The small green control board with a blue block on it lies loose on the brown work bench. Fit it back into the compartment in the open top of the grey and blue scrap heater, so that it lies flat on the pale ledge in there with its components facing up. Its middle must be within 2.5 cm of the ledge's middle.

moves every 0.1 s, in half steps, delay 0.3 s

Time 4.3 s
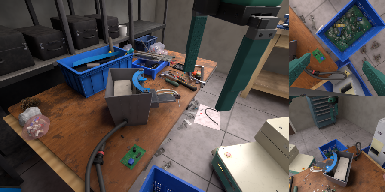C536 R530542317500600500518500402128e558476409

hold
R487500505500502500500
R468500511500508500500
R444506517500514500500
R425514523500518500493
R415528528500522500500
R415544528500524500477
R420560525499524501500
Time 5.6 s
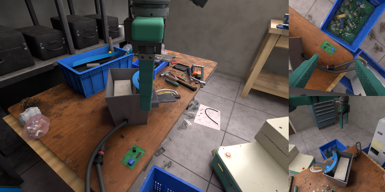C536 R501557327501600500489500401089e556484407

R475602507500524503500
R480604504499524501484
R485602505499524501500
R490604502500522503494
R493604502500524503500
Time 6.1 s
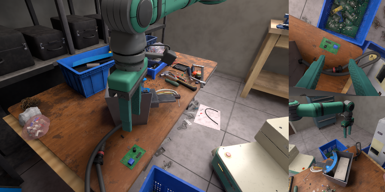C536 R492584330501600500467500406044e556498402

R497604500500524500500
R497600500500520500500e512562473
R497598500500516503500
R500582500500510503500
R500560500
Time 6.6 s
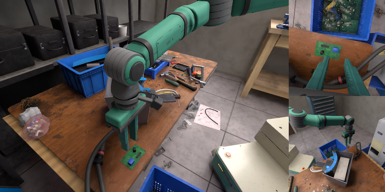C536 R490612331501600500447500415036e557513395

R499536499
hold
hold
R499498501
hold
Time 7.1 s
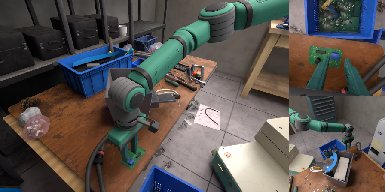C536 R490629331500600500442500418036e560525389

R500500500500502500500
R499498501
hold
hold
hold
R501512501500498500500
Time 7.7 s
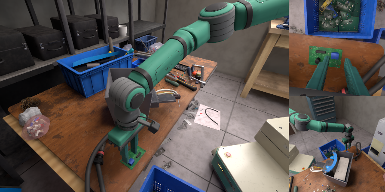C536 R490629331500600500441500419036e560524389

R503526506500496500500
R505540507500496500500
R503544506
R503540503
R500530500
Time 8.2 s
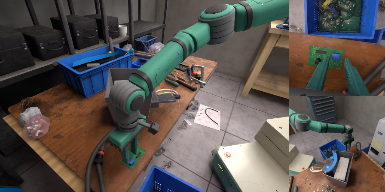C536 R490632332500600500443500418036e560526389

R500520500
R500510500
hold
hold
hold
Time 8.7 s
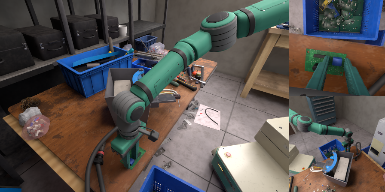C536 R490641332500600500443500418036e562531385

R500500500500500500464
hold
hold
hold
R500490500
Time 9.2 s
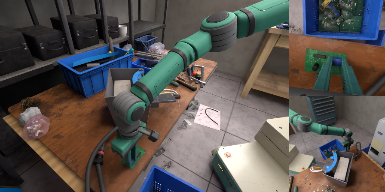C536 R490641332500600500443500418021e562531385

R500470500
R499452501
R500446500
R503456503
R503480500
R501496496
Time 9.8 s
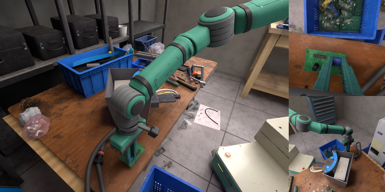C536 R490634332500600500443500418021e561528388

R500498494
R501498496
R500490500500498500500
R497470506500494500500
R497444506500488500500
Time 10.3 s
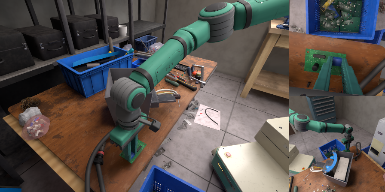C536 R491630332500600500444500417021e560525390

R497420506500482500500
R496404510499478499500
R498396514500476497500
R497394521501476499500e493448537
R497394527501476499500
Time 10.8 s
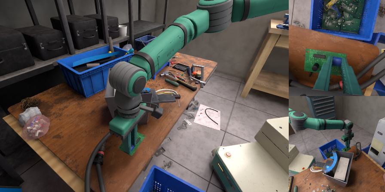C536 R490613333499600500455499411021e558515398

R493400540500476497500
R490408556500474497500
R486424571500474500500
R484444586500476500500
R482466597501476499500
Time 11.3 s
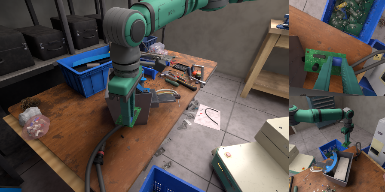C536 R489586343500600500477500403021e558501409

R481484604501476499500
R481496607500476500500
R479502609500476500500
R479506606500478500500
R479512606501482501500
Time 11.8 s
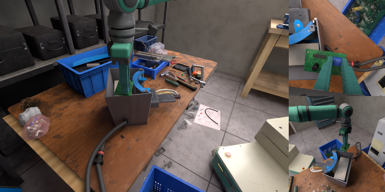C536 R484578369500600500500500400021e563495425

R480530599501488501500
R485554584
R490576558
R493586529
R498580509
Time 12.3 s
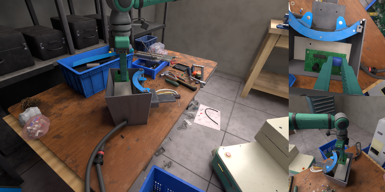C536 R480582394500600499514499401021e567497433

R500562500
R500540497
R501522499
R500508500
R500502500500498500500
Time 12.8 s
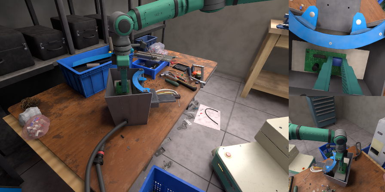C536 R479602400500600500514500401021e568508432

hold
R500502500500500500500
hold
R500502500500500500515
hold
hold
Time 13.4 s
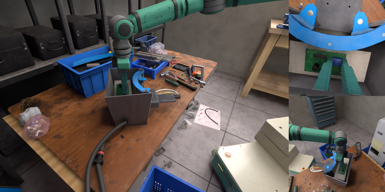C536 R479604400500600500514500401021e568509431

hold
R500488500
R500468500
R500442500e502476513
R499418501
R500406500
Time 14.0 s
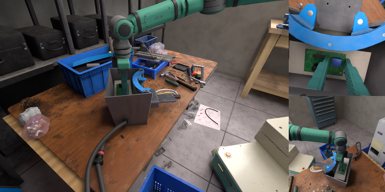C536 R479603400500600500514500401036e568509431

R500404500
R500416500
R500436500
R500460500
hold
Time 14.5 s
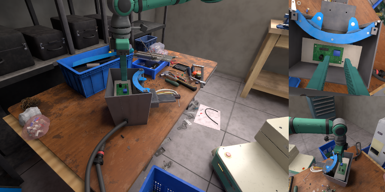C536 R479582400499600500514500401036e569498435

hold
hold
hold
hold
R501500499
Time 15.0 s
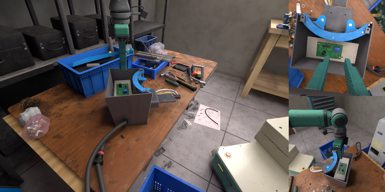C536 R479573400500600500514500401036e569493436

hold
hold
hold
hold
hold
hold
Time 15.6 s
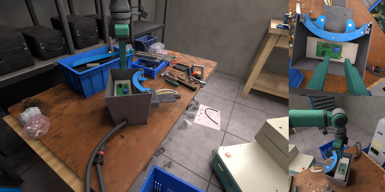C536 R479573400500600500514500401036e569493436

hold
hold
hold
hold
hold
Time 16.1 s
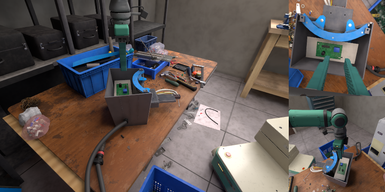C536 R479573400500600500514500401036e569493436

done
